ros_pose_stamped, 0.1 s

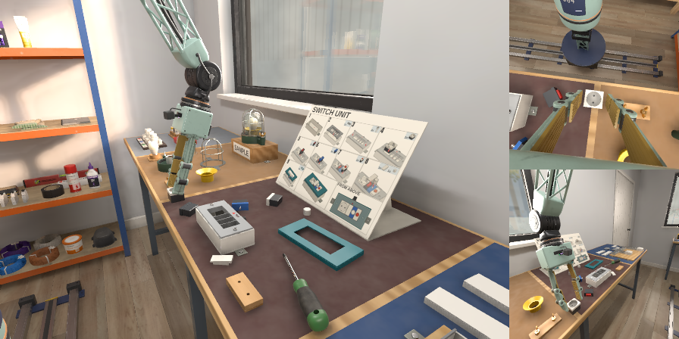R 600 155 56, -34 0 -94, 1 100 0, 62. Base. Camera 412 -710 390, 45 83 -33, 87 -48 -3
pose: {position: {x: 0.5996, y: 0.1551, z: 0.0557}, orientation: {x: -0.008, y: -0.985, z: 0.001, w: 0.174}}
gripper: {position: 0.0620}
base: {forward: 0.0000, left: 0.0000, turn_left: 0.000}

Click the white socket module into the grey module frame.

pose: {position: {x: 0.5997, y: 0.1551, z: 0.0561}, orientation: {x: -0.008, y: -0.985, z: 0.001, w: 0.173}}
gripper: {position: 0.0250}
base: {forward: 0.0001, left: 0.0001, turn_left: 0.000}
